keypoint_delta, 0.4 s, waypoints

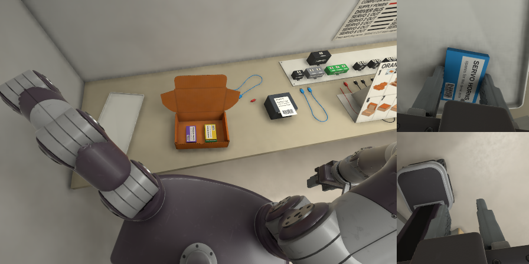R 407 636 144, 1 100 0, 98 -1 -22, 38. L -429 809 322, 0 100 0, 92 0 -40, 51. Base. Camera 827, 0 88 48, 100 0 0

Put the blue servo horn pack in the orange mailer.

R500500500 L500459500490500504509500496 B500500500
